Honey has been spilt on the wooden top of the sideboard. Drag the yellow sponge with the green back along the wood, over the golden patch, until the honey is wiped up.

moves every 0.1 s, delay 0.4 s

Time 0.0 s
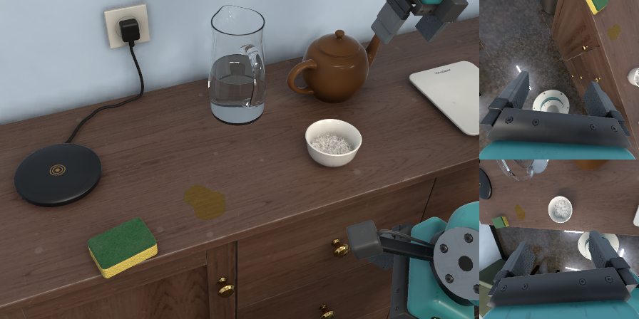C543 R570619447463592511583527549094 L539630334449583522525489596094

hold
L498501502500499500500
L495503505500498501500
R500500500 L488506511499496502500
L481510518498494503500
L474514525498491504500
L468516530498489505500
L465518534497488505500
L465519535497488506500
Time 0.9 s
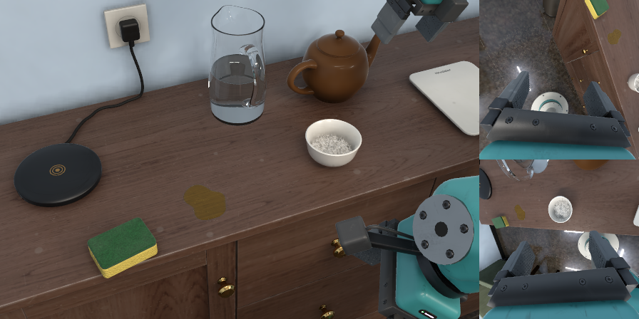C543 R570619447463592511583527549094 L537631336448583520521490597094

L464520535497487506500
L464519534497487506500
L464519535497488506500
L464519535497488506500
L465519534497487506500
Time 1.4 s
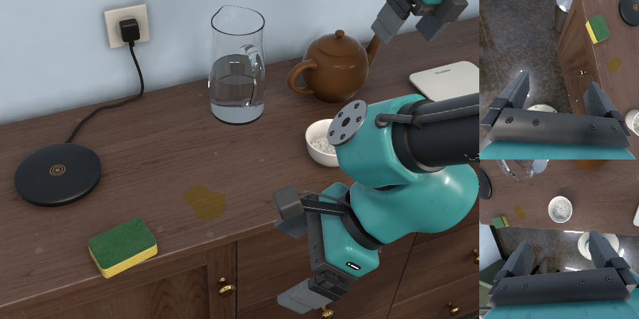C543 R570619447464592512583527549094 L520641353438578505503495600094

L465520534498487506500
L465519534498488506500
L464519534497488506500
L465519533497488506500
L466519533497488505500
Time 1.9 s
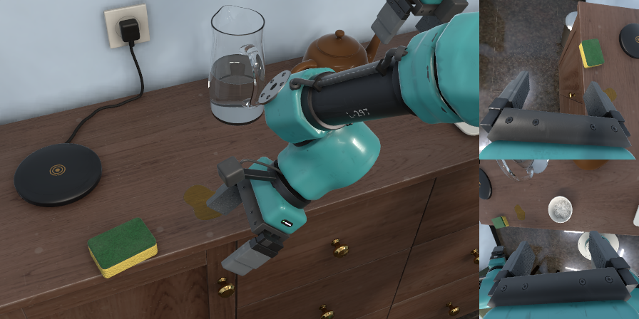C543 R570619447464592512583527549094 L499652374430570483477500597094

L468518531497489505500
L474515526498491505500
L481511519499493503500
L488507512499495502500
L493503505
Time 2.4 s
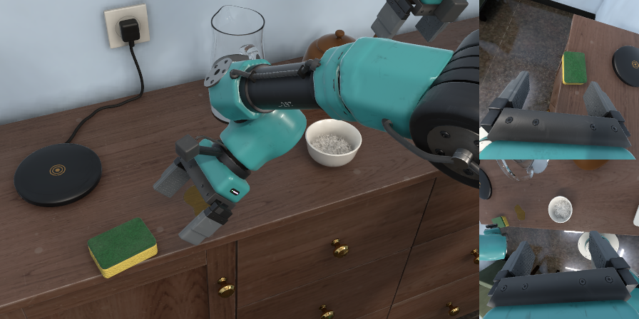C543 R570619447464592512583527549094 L480662393430561464455501589094

L497501502
hold
hold
L500501499500500500486
L497503498
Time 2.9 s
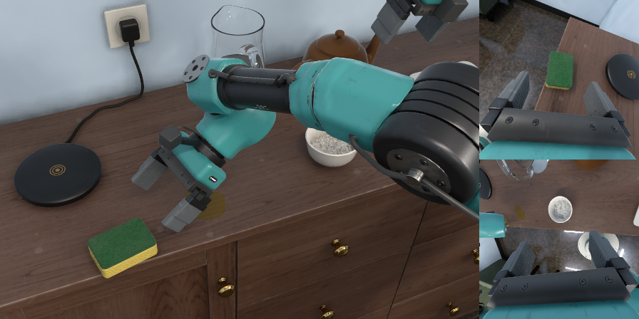C543 R570619447463592511583527549094 L473667401431557456446500584094

L493506497
L486513494
L481519491
L478522489
L478521489
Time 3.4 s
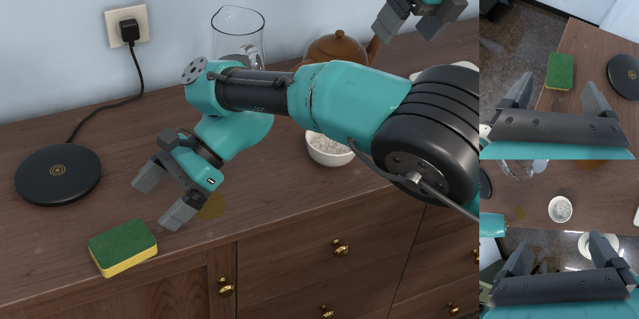C543 R570619447463592511583527549094 L472667401431557456447500585083

L481519490
L484516490
L489512493
L492508495
L496505498
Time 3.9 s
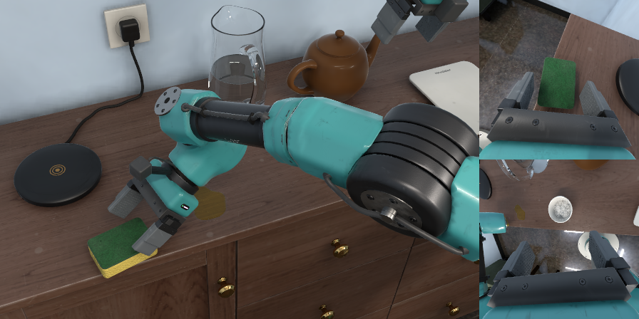C543 R570619447463592511583527549094 L461678396431557456446500584080

hold
hold
L501500500500499500468
hold
L500500500
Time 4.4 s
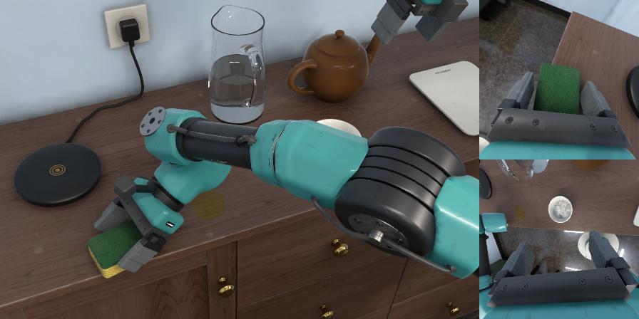C543 R570619447463592511583527549094 L456683393431557456447500585080

hold
hold
hold
hold
hold
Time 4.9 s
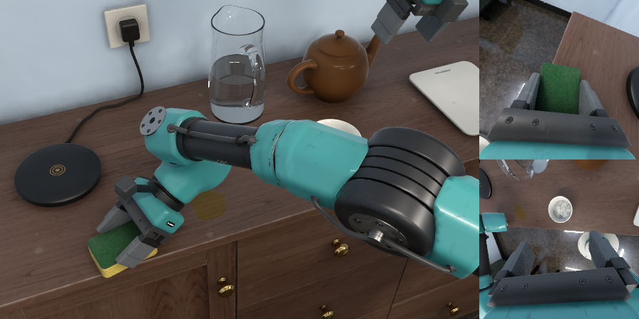C543 R570619447463592511583527549094 L456683393431557456446500584062

L501495501
L503489503500501500500
L506485506500502500500
L508486509500504500500
L509491510500508500500
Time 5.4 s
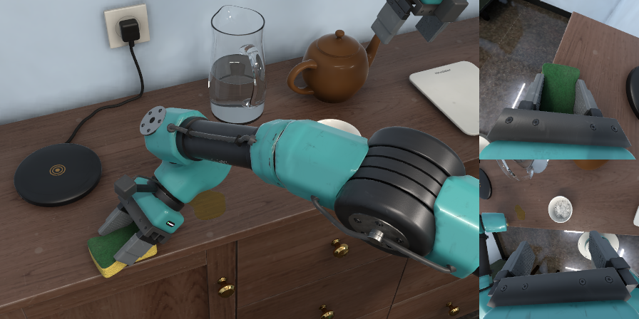C543 R570619447463592511583527549094 L456683393431557456446500584050

L509495511500513500500
L511498514500516500500
L514500517500518500500
L515501518500518500500
L515500517500518500500
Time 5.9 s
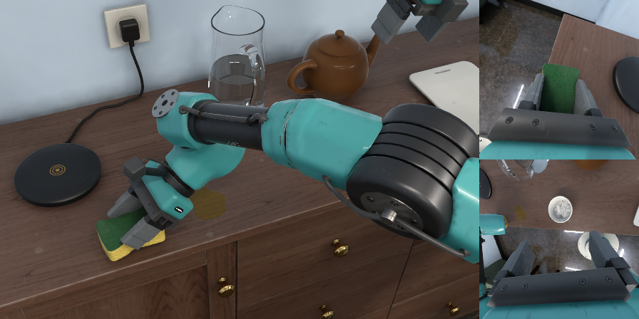C543 R570619447463592511583527549094 L460677396428557461452500588050

L515500518500518500500
L515500518500518500500
L515501517500518500500
L515500517500518500500
L516500518500518500500
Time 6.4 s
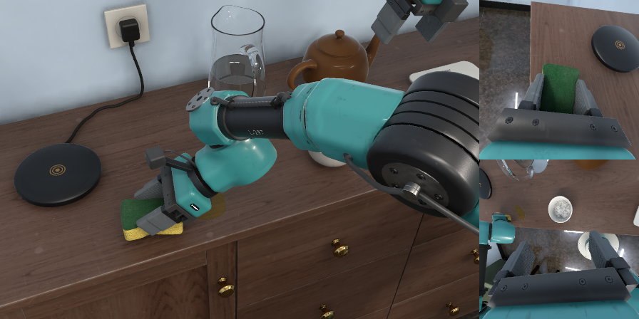C543 R570619447463592511583527549094 L467676405419557486483500599050

L517501518500518500500
L517500517500518500500
L516500517500518500500
L516501517500518500500
L516501517500518499500
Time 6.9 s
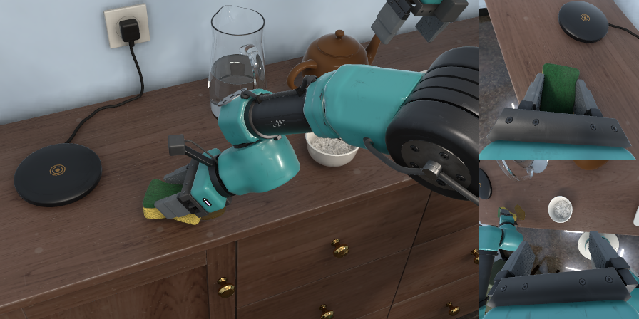C543 R570619447464592511583527549094 L477677415419557517521500598050

L515500515500516499500
L514500512500513500500
L510500509500510500500
L505500506500506500500
L502500503
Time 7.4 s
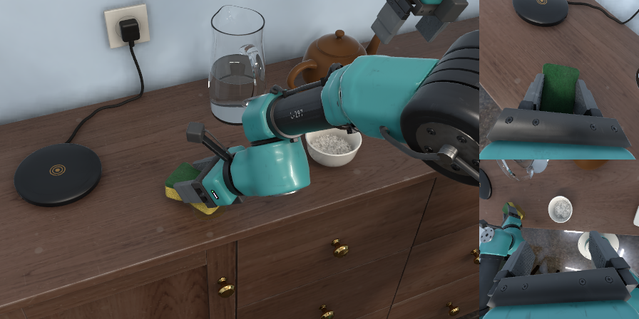C543 R570619447463592511583527549094 L485677424429557541550500587050

hold
hold
L501506501
L502512502
L502516503
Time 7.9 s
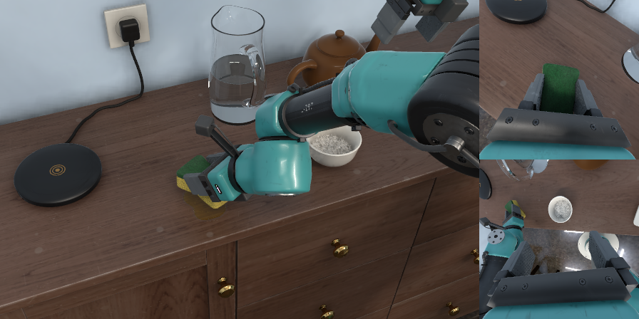C543 R570619447463592511583527549094 L490677428436557551563500578050

L502515503
L504511506
L507504509
L510502512
L511499513
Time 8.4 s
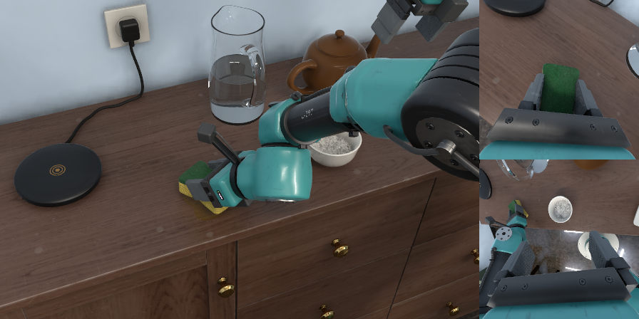C543 R570619447463592511583527549094 L491681429436557551563500578050

L508491511
L504484505
L498484495
L493489485
L488495476
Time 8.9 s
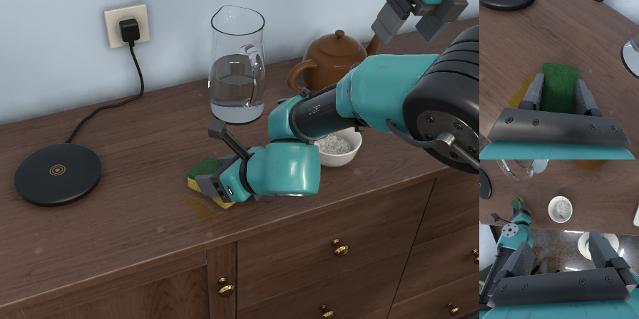C543 R570619447464592511583527549094 L495683434436557551563500578050

L486499473
L489506478
L495513488
L498516496
L502515502
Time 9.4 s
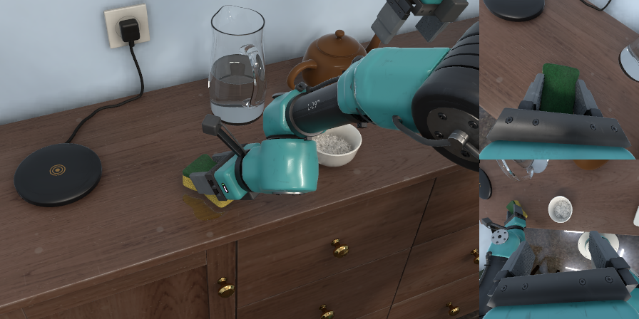C543 R570619447463592511583527549094 L491677427436557551563500578050

L505509506
L508504510
L512502515
L515502519
L515500519
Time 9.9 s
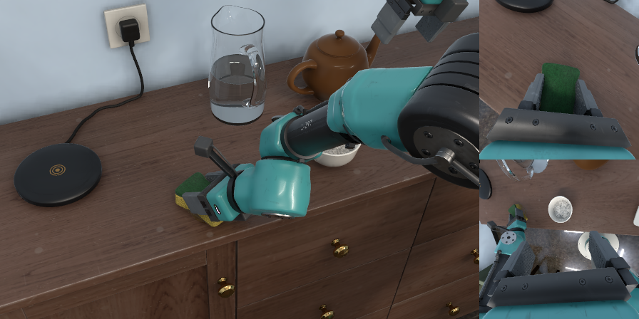C543 R570619447463592511583527549094 L490683423436557551563500578050

L513496517
L507488510
L500482502
L490485490
L481493480
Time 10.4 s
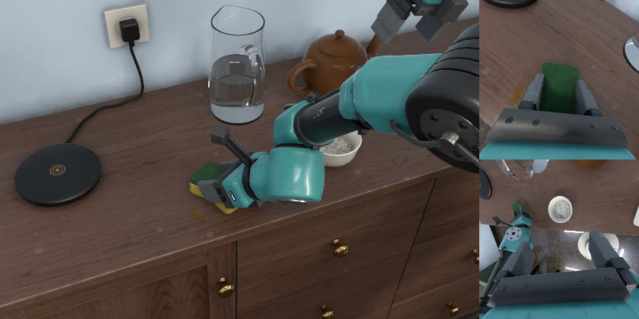C543 R570619447464592511583527549094 L496683431436557551563500578050

L475497473
L474501472
L480506477
L489511488
L496515496
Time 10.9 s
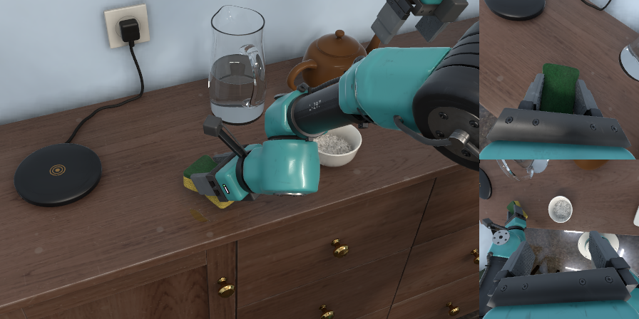C543 R570619447463592511583527549094 L493677428436557551562500578050

L501516502
L505511506
L508504510
L513502516
L517502521
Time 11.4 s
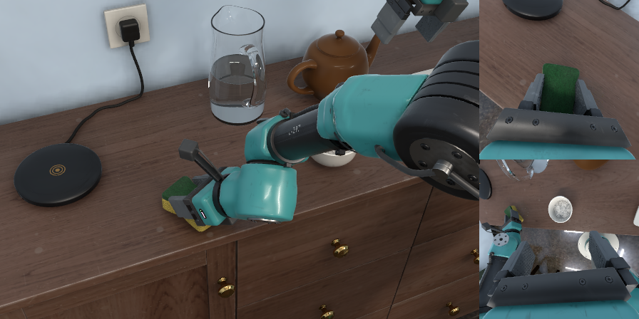C543 R570619447463592511583527549094 L484682419436557551563500578050

L519502525
L520501527
L516495522
L512489515
L511485513
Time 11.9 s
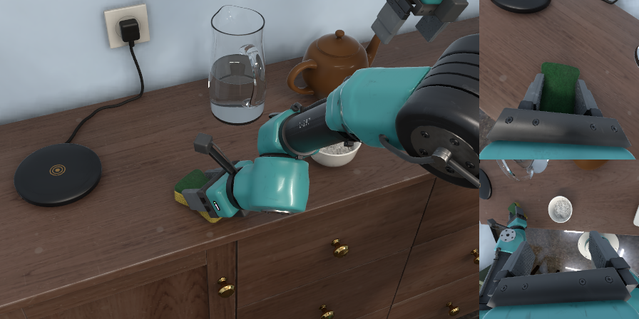C543 R570619447464592511583527549094 L490683426436557551562500578050

L513485515
L512495514
L509508511
L504515505
L500516499501501500500
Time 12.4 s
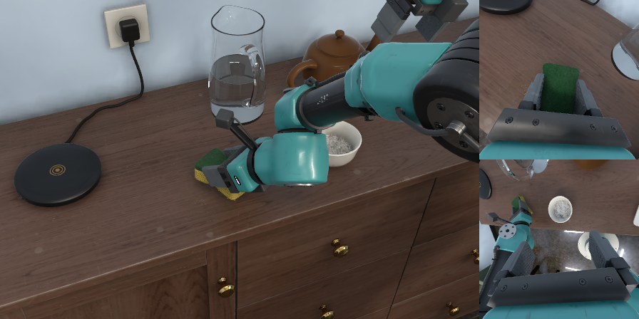C543 R570619447464592511583527549094 L498679436436557551562500578050

L496510494
L493504491500500500500
L489503486
L486502482
L483502477
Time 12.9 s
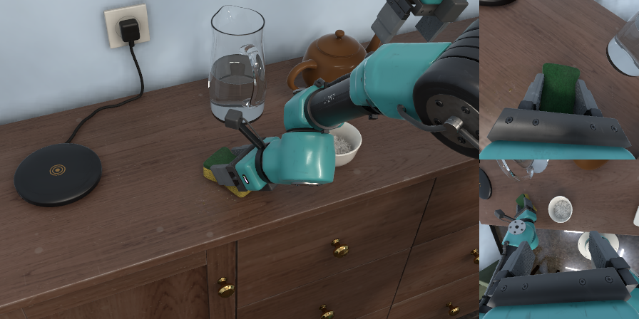C543 R570619447463592511583527549094 L501683439436557552563500578050

L480502474
L479502473
L479501472
L480502473
L481502474
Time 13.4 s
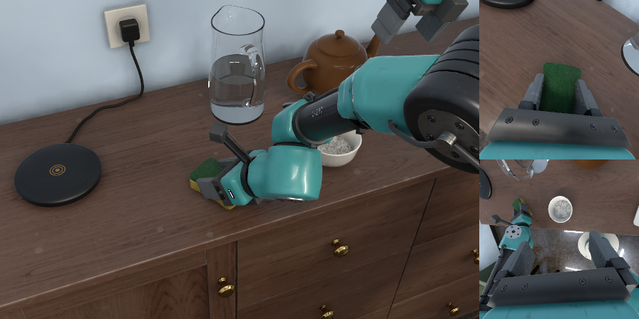C543 R570619447463592511583527549094 L494683431436557552563500578050

L485501480
L489501486
hold
L498501497
hold
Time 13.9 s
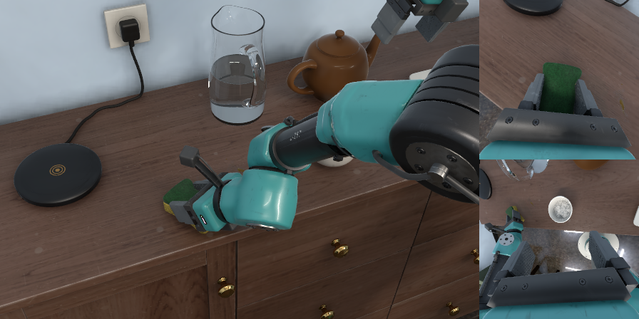C543 R570619447463592511583527549094 L483683417436557552563499578050

L499502499
hold
hold
hold
hold
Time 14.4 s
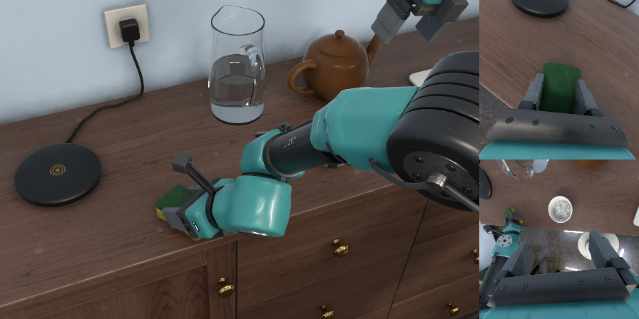C543 R570619447463592511583527549094 L481683415436557552563499578050

L500496500
L502490503
L507485509
L513484517
L520489527
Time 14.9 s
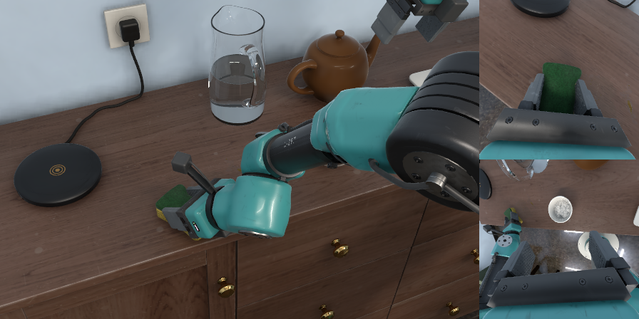C543 R570619447463592511583527549094 L482683415436557552563499578050

L526495535
L530499539
L531500540
L528500537
L525499532
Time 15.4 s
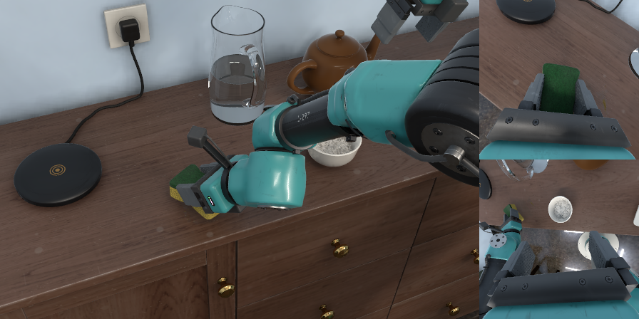C543 R570619447464592511583527549094 L487677422436557552563500578050

L517500521
L510500514
L504500506
hold
L500500500
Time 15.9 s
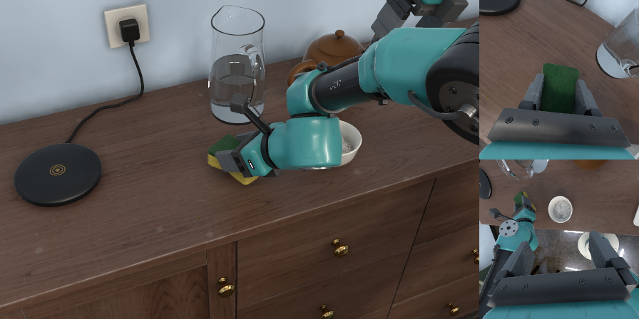C543 R570619447464592511583527549094 L504677443436557552563500578050

hold
L500501500
L499505499
L498511498
L498516497
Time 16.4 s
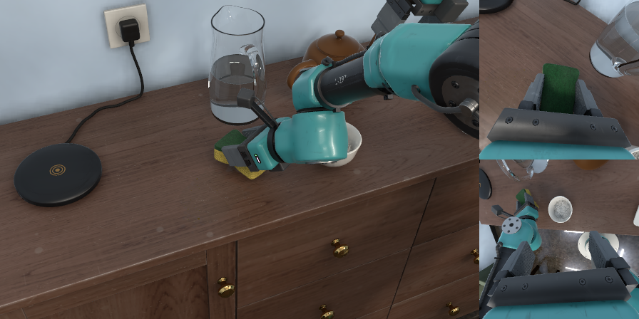C543 R570619447463592511583527549094 L506677446436557552563500578050

L498517496
L496510494
L493504491
L490503488
L488502485
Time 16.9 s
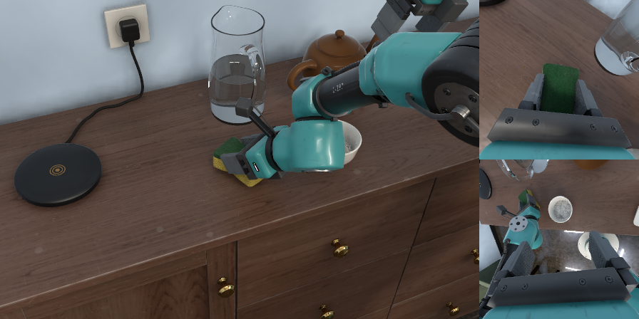C543 R570619447463592511583527549094 L505682445436557552563500578050

L486501481
L484501479
L487502483
L491502488
L495501494
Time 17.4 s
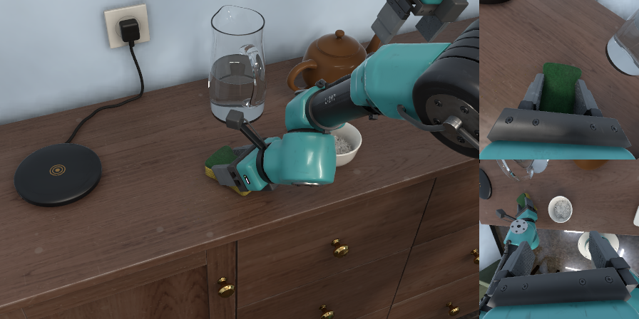C543 R570619447463592511583527549094 L501683439436557552563500578050

hold
hold
hold
hold
hold
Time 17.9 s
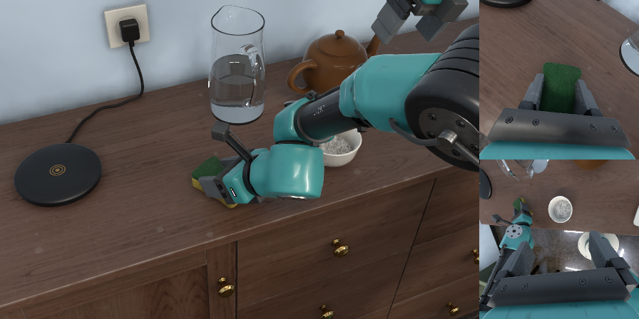C543 R570619447463592511583527549094 L496683433436557552563499578050

hold
L498496498
L496490496
L493484494500498500500
L490482491500496500500
